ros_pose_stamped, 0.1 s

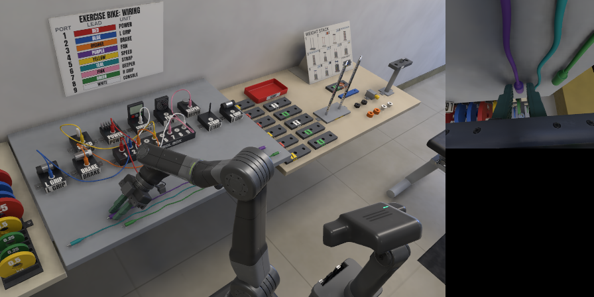R 477 257 17, 0 76 -65, -100 0 0, 20. Base. Camera -215 483 974, 54 -50 -68, -60 -79 12
pose: {position: {x: 0.4769, y: 0.2572, z: 0.0165}, orientation: {x: -0.640, y: 0.643, z: 0.298, w: 0.298}}
gripper: {position: 0.0203}
base: {forward: 0.0000, left: 0.0000, turn_left: 0.000}

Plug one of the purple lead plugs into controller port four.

pose: {position: {x: 0.4769, y: 0.2572, z: 0.0167}, orientation: {x: -0.640, y: 0.642, z: 0.297, w: 0.299}}
gripper: {position: 0.0000}
base: {forward: -0.0001, left: 0.0000, turn_left: 0.000}
